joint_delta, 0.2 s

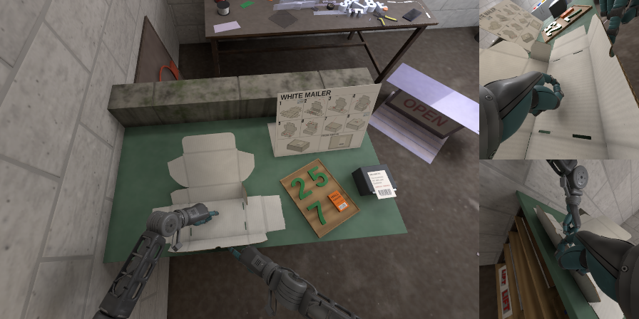R joints -30 32 -46 113 -21 -20 24, 196 -22 898, 17 18 -97, 67 70 25, 0, tips 33 78 95, 29 109 122, 6 40 64, -10 38 59. L joints -13 22 -21 100 40 -55 -48, 347 140 873, -3 5 -100, -48 88 6, 0, tips 33 -78 95, 29 -112 120, 6 -40 64, -10 -38 59. Torso joints 596. Base. Head -5 66. Camera 219 -5 1737, 41 -4 -91, -9 -100 0

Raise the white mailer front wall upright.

R573527465536581397483500t500500499i495507497m500500500r500500500 L505495491490467485515500t500500500i499518505m500500500r500500500 B500500500
